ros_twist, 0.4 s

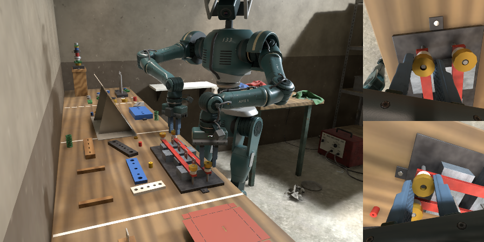R 423 22 933, 1 0 -100, -10 99 0, 28. L 558 330 931, 0 -1 -100, 73 -69 0, 29. Base. Camera 1218 864 1344, -67 -68 -30, -71 70 1

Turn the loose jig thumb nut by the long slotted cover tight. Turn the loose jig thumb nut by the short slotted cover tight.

right_twist: {linear: {x: 0.000, y: -0.001, z: -0.003}, angular: {x: 0.01, y: 0.00, z: -2.07}}
right_gripper: {position: 0.000}
left_twist: {linear: {x: -0.001, y: 0.000, z: 0.000}, angular: {x: 0.00, y: -0.01, z: -1.77}}
left_gripper: {position: 0.000}
cmd_vel: {linear: {x: 0.000, y: 0.000}, angular: {z: 0.000}}
